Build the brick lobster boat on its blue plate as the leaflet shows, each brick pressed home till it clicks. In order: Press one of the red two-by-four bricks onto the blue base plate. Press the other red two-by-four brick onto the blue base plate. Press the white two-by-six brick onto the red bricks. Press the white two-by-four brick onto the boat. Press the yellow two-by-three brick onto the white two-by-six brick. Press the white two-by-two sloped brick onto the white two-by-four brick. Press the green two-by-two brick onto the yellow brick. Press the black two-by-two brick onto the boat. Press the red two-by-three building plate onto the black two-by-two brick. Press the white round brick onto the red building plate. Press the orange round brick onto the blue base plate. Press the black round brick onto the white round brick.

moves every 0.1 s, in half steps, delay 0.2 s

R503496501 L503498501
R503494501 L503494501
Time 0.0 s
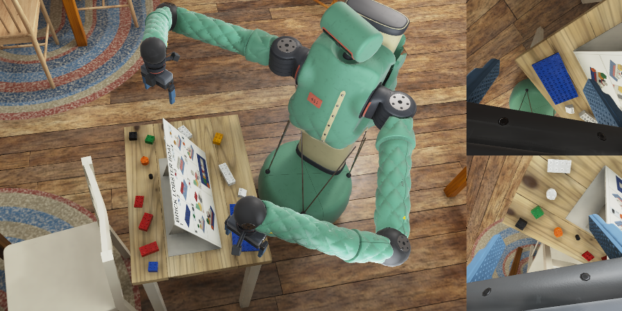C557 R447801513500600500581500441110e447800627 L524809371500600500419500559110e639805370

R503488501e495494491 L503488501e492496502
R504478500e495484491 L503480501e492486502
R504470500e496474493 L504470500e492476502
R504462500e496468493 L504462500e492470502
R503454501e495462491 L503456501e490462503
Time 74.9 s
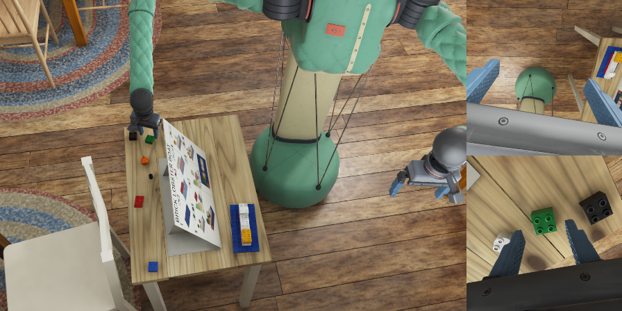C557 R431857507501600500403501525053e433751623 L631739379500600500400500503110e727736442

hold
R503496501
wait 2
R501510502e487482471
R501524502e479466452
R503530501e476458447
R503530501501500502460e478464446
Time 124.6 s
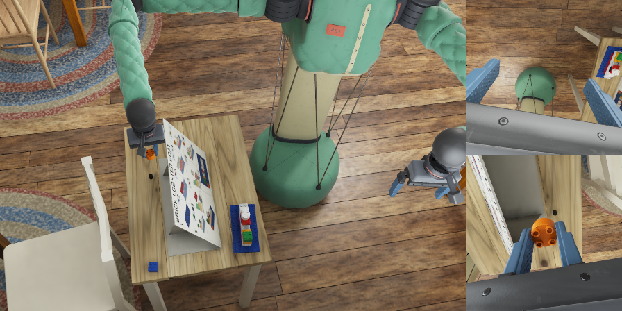C557 R448795440500600500404500473030e422733565 L630739378500600500400500503110e727736442

R612486430498458501500e523506383
R615498436500458500500e528508383
R617508439500458500500
R616516445499460498500
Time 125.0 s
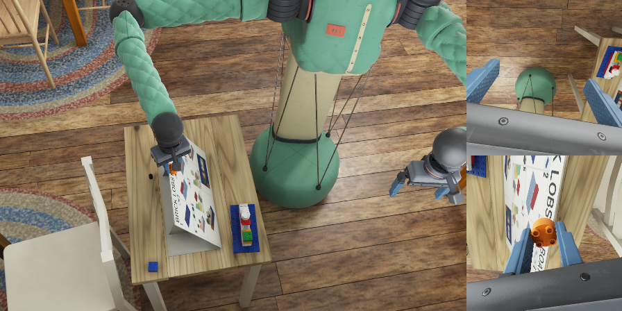C557 R473790422500600500419500442030e426734537 L631739379500600500400500503110e727736442

R618526450499460498500
R616536453500460500500
R614544454500460500500
R612552455499460498500e556526397
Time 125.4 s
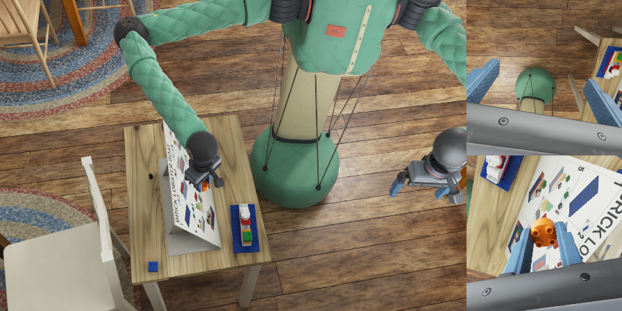C557 R494794411500600500436500423030e432736522 L631739378500600500400500503110e727736442

R604562457497462499500e556526406
R597570461497464499500e562534408
R591582462498464501500e563542414
R580590464500466500500e561544424
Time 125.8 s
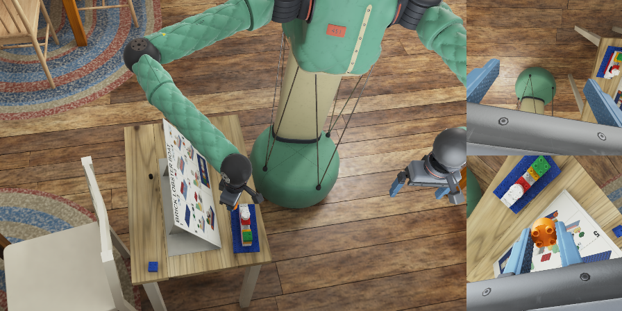C557 R517806401500600501461500408030e441741502 L631739378500600500400500503110e727735442

R569598467499468498500
R556608474499470498500
R539608479498472501500
R525598487498476501500
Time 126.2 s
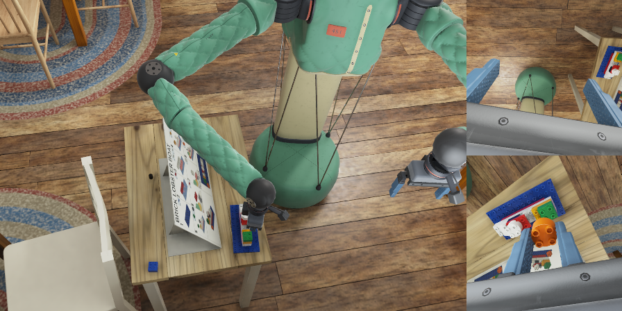C557 R535825393500600501486501401030e453749488 L631739378500600500400500503110e727735442

R512586493498482501500
R506568499497488499500
R501542502
R502524504
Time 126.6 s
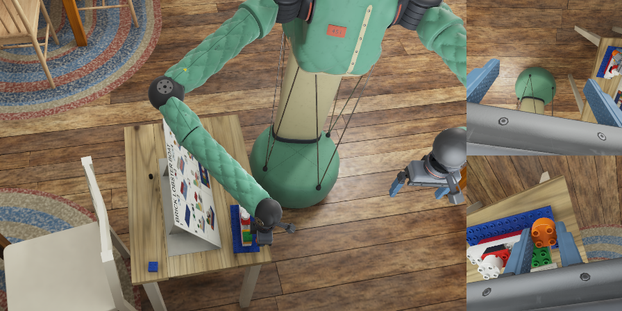C557 R541847389500600501504501400030e460759482 L630739378500600500400500503110e727735442

R501512502500500500500
R501506502
R501502502
R503502501
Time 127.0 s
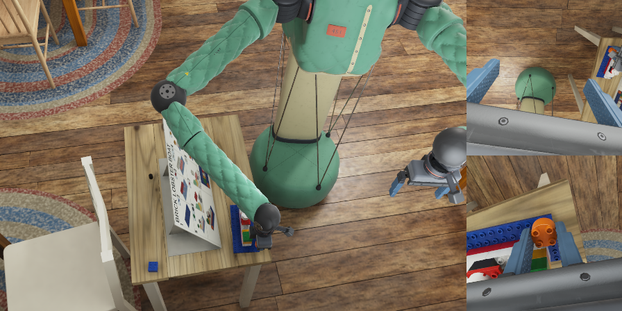C557 R541855389500600500507500400030e461763482 L631739379500600500400500503110e727735442

hold
R501498502
hold
hold
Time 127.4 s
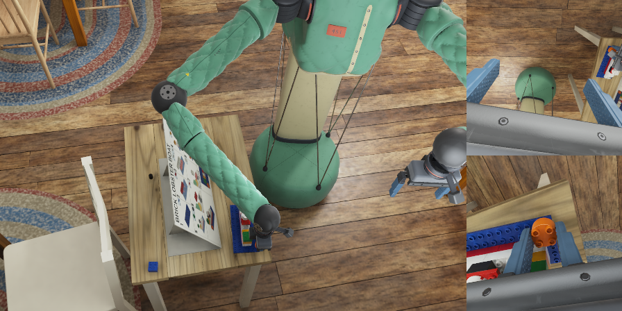C557 R541856389500600500507500400030e462763481 L631739378500600500400500503110e727735442

hold
R493506504e510504490
R485516506
R485522506
R493520504
R499512503
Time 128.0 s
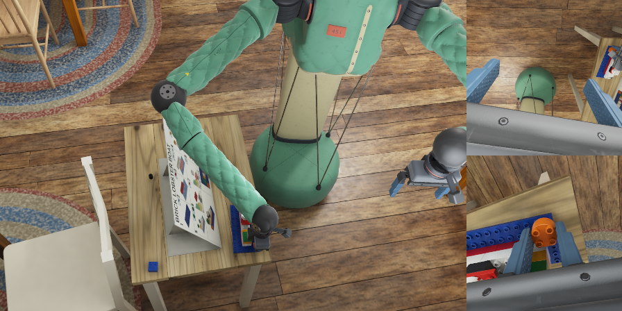C557 R539858389500600500507500400030e461763482 L631739379500600500400500503110e727735442

R501504502
R501500502
hold
R501500502
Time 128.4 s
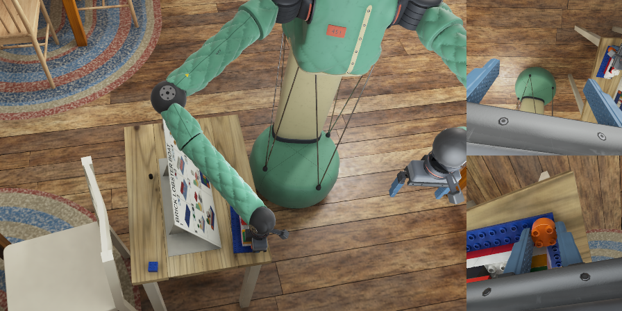C557 R538862389500600500507500400030e461764482 L630739378500600500400500503110e727735442

R501502502
R502504504
R502506504
R502510504
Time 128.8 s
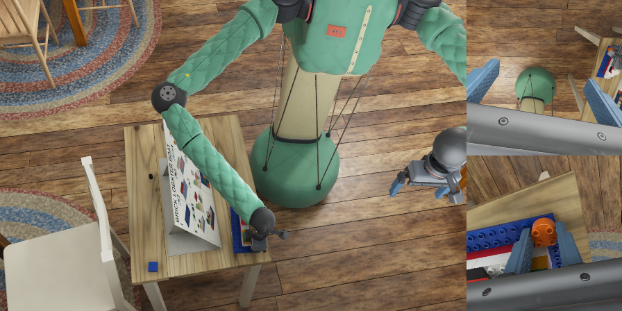C557 R538862389500600500507500400030e461765482 L631739379500600500400500503110e727735442

R502514504
hold
hold
R502504504
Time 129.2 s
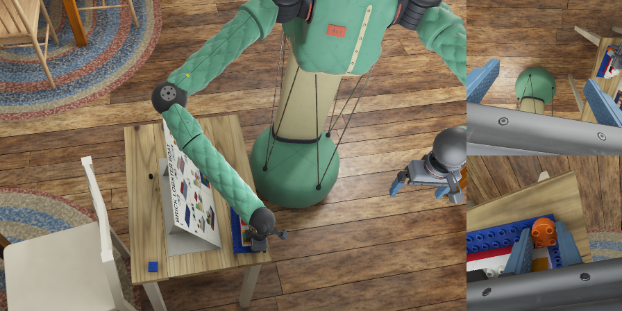C557 R538863389500600500507500400030e462765482 L631739379500600500400500503110e727735442

R502498504501500502513
hold
hold
hold
R503492501
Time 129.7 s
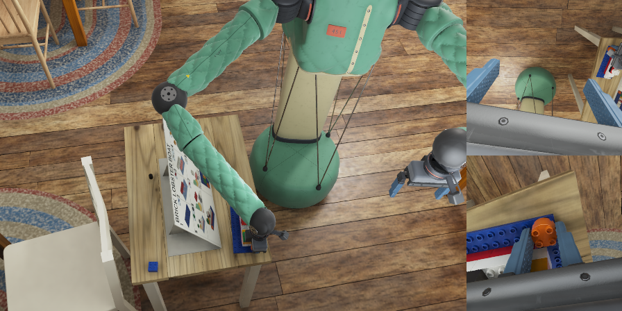C557 R538863389500600500507500400031e462765482 L630739378500600500400500503110e727735442

R503478501
R501460502
R501430502500502500500
R498402505500506500495
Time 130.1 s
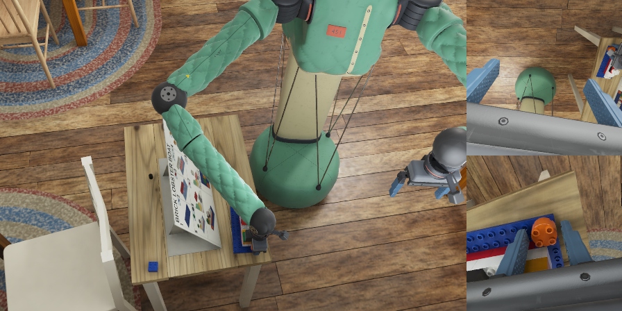C557 R538861389499600500507500400043e461763482 L631739379500600500400500503110e727735442

R486380512500520500500
R473372521500534500500e472454520
R453378530500544500500e464450531
R437386539500550500500
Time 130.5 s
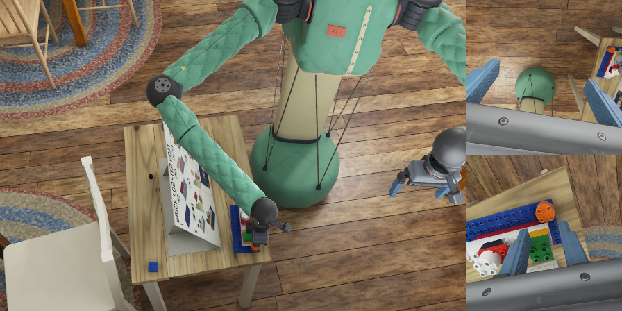C557 R536843390500600500500500400038e457757485 L631739378500600500400500503110e727735442

R418396542500552500500
R408406540502554499500
R399418536502556499500
R391424534500558500500
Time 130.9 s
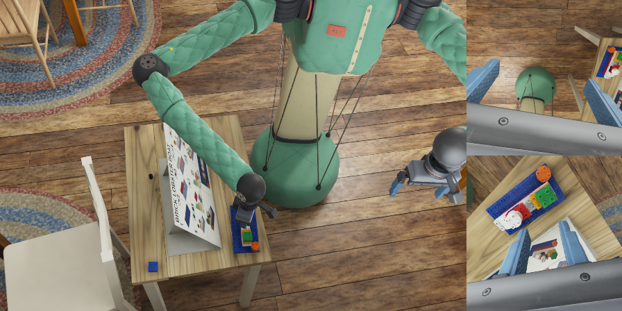C557 R523819397500600499466499406038e445746497 L630739379500600500400500503110e727735442

R386438532501556502500
R378442532503556501500e469478560
R376452531500554500500e471480561
R375462529500552500500e475484559
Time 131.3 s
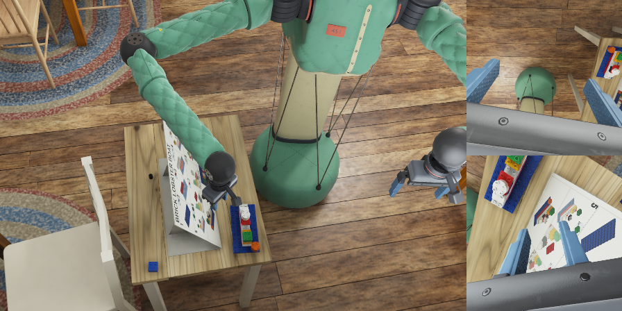C557 R500804405500600500431500428038e435741514 L630739379500600500400500503110e727735442

R372472533501548502500
R371482538501544502500
R378496548500530500500
R384510558500518500500
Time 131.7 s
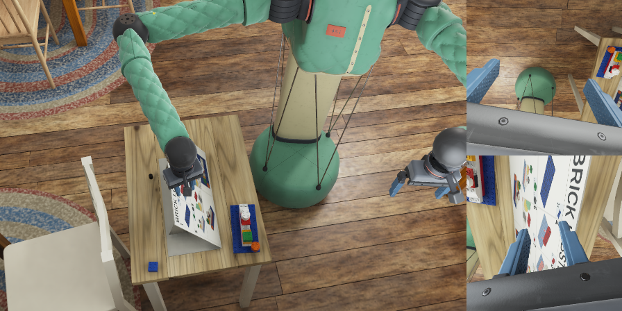C557 R473796411500600500408500460038e428736530 L630739379500600500400500503110e727735442

R394528573
R410544582
R431562592501502502500
R451576595
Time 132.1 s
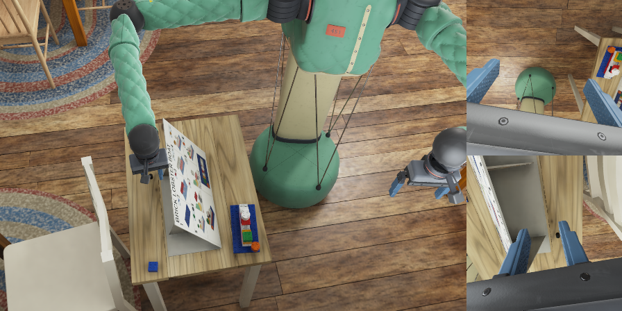C557 R448799423501600500403501475038e424736548 L630739379500600500400500503110e727736442

R471588593500500500500
R485598590
R495604580
R502612572
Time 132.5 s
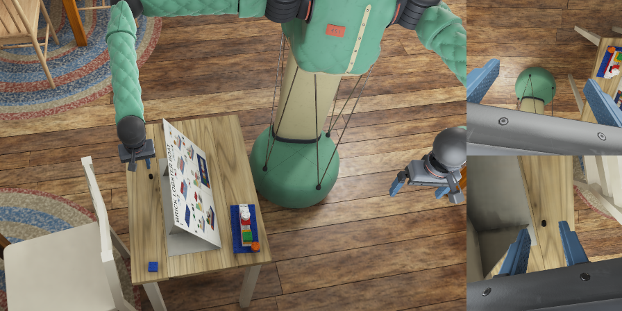C557 R435818444500600500403500475038e422735570 L631739379500600500400500503110e727736442

R508610557
R510606544
R508586527
R504566516
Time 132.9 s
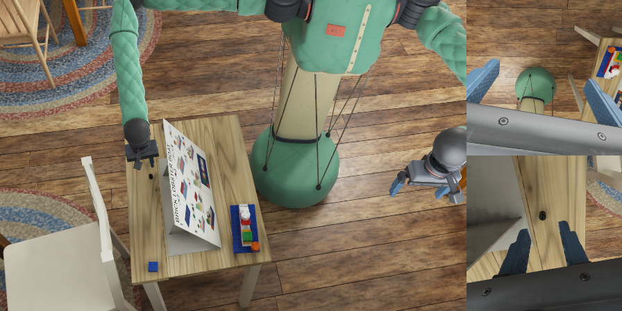C557 R436839457500600501403500475038e422735573 L631739379500600500400500503110e727736442

R505546509
R503526505
R502510504
hold
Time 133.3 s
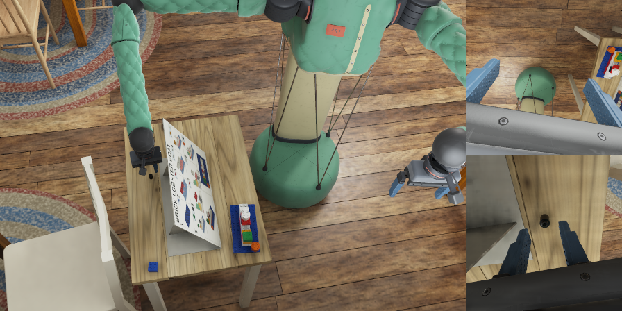C557 R436855461500600501403501475038e422737571 L630739378500600500400500503110e727736442

hold
hold
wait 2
R502496499
hold
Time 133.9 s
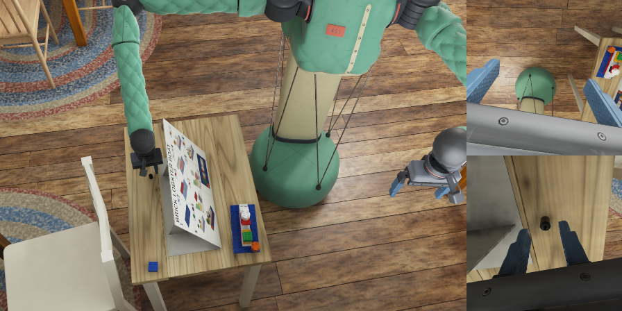C557 R437857461500600500403500475038e422737570 L630739379500600500400500503110e727736442

hold
hold
R502510504
R502524504
R501532502
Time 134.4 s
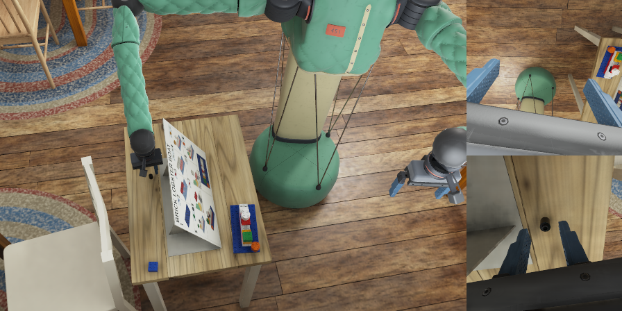C557 R437857461500600500403500475038e422738569 L631739379500600500400500503110e727736442

R503530501498500501462
R502520504
R502506504
hold
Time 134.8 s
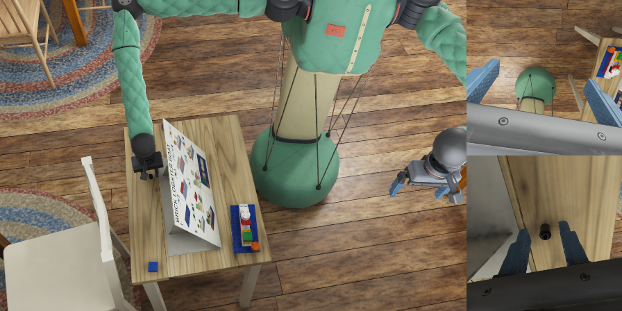C557 R437863461500600500403500475038e422739567 L630739378500600500400500503110e727736442

hold
R501496502
hold
hold
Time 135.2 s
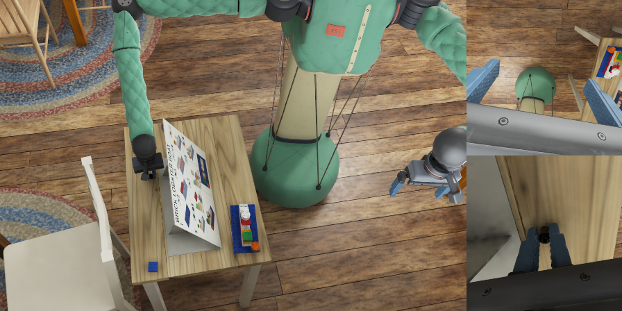C557 R437865461500600500403500475014e422739567 L631739379500600500400500503110e727736442

hold
R501482502
R501462502
R502434499
R502408495
R503386489
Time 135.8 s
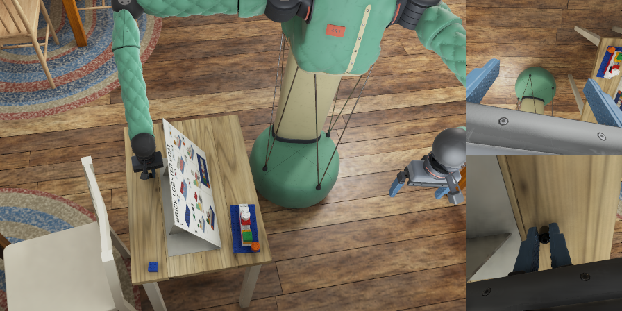C557 R436860461500600500403500475014e422737570 L630739378500600500400500503110e727736442

R504376482
R507372471502498499500
R508376464
R516376453500498500500
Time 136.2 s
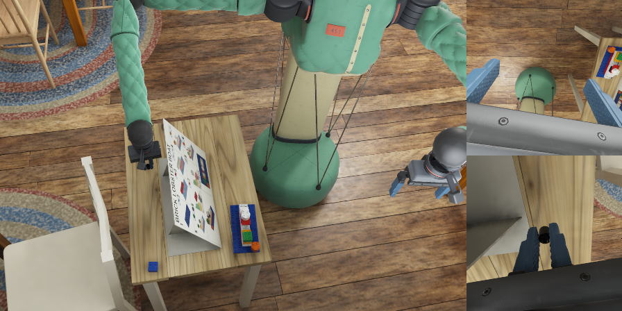C557 R437839458500600499403500475014e422734575 L631739379500600500400500503110e727736442

R522382447500496500500
R531390440
R544400433501496502500e501512422
R560412427501496502500
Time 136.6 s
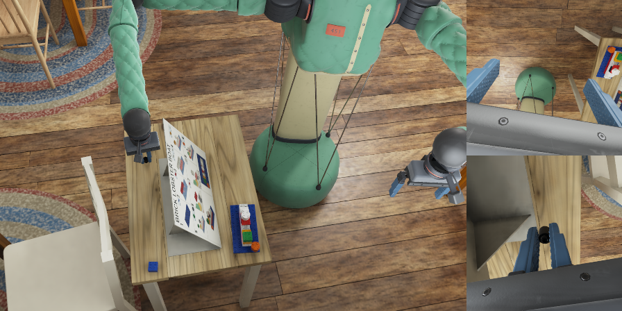C557 R440811447500600500404500473014e422734570 L630739378500600500400500503110e727736442

R574428422500496500500e509506395 Le490500494
R591452424500496500500e514508390
R606466427500494500500e520506385
R620488435500494500500e523510387
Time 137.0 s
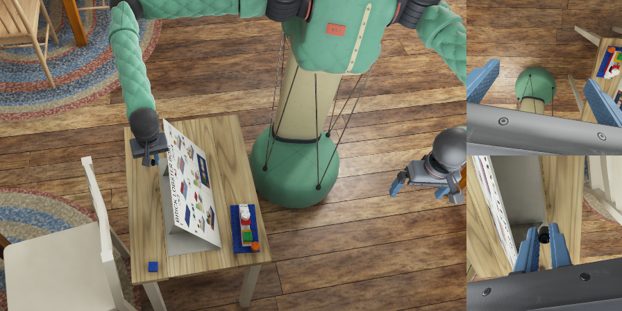C557 R450797434500600500404500471014e422735558 L631739378500600500400500503110e727735442

R618510450500496500500e527512394
R620526461498496501500e527516406
R618536470497496499500
R618546475499494498500
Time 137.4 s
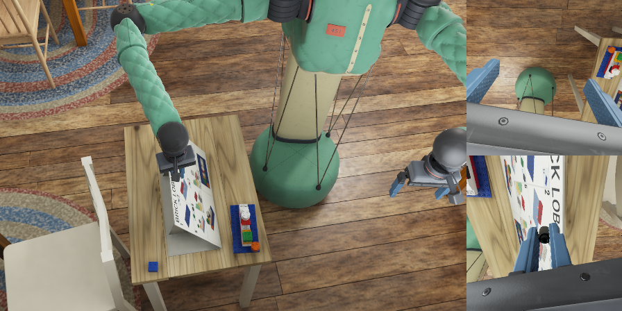C557 R474794419500600501405500467014e426736537 L631739378500600500400500503110e727735442

R616552479
R613562482500496500500
R611566483500496500500e544532413
R607572483500496500500e548534413
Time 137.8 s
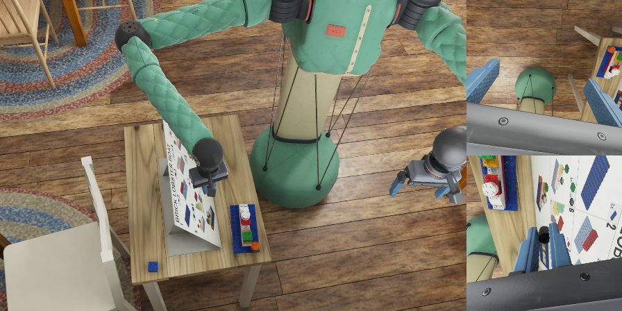C557 R498804413500600500407500464014e432740521 L631739379500600500400500503110e727735442

R600576483497496499500e549538419
R585578484497496499500
R567572485
R549566490500498500500
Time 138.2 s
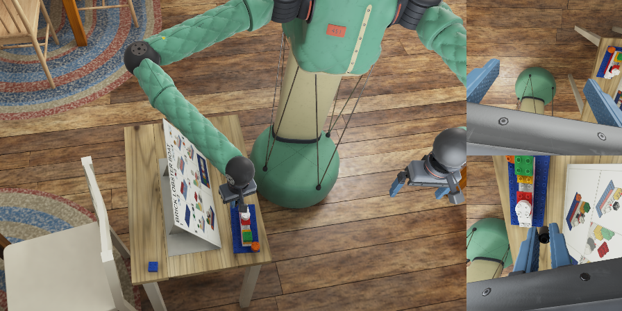C557 R520820409500600501408500462014e440747505 L631739378500600500400500503110e727735442

R528556494500498500500
R512540498
R503522501
R501510502
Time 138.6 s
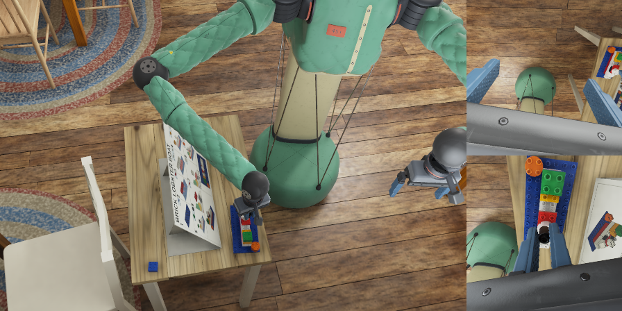C557 R531836406500600501408500460014e447755497 L630739378500600500400500503110e727735442

R502506504
hold
R503502501
hold
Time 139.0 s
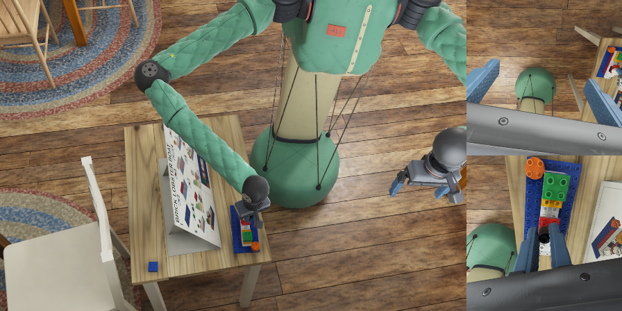C557 R531839405500600500408500460014e447756497 L631739379500600500400500503110e727735442

R501500502
hold
R502496504
hold
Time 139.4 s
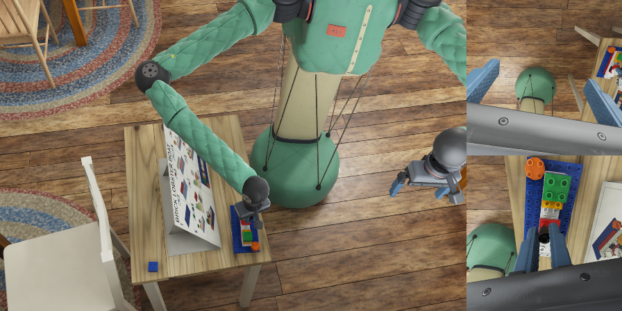C557 R531840405500600500408500460014e447756497 L631739378500600500400500503110e727735442

hold
R504506503
R504516503
R502522504
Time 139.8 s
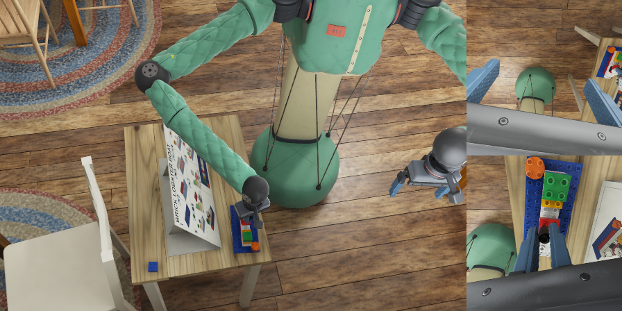C557 R531840405500600500408500460014e447756497 L631739379500600500400500503110e727735442

R502518504
R503512505
R502506504
R502502504
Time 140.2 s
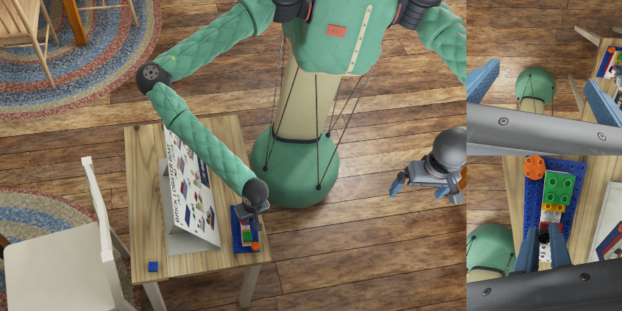C557 R531845406500600500408500460014e448758497 L630739378500600500400500503110e727735442

R501502502
R501502502
hold
hold
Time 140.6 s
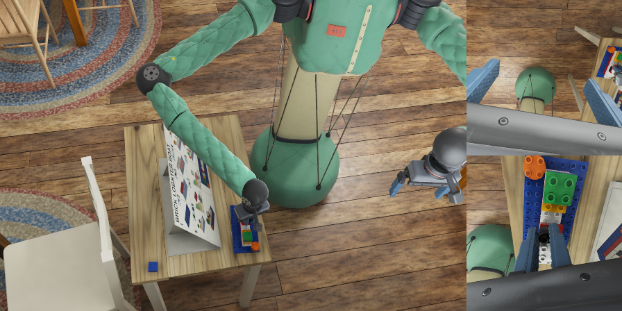C557 R531846406500600500408500460014e448759497 L631739379500600500400500503110e727735442

hold
R501498502e510500485
hold
R500498500
R503498501
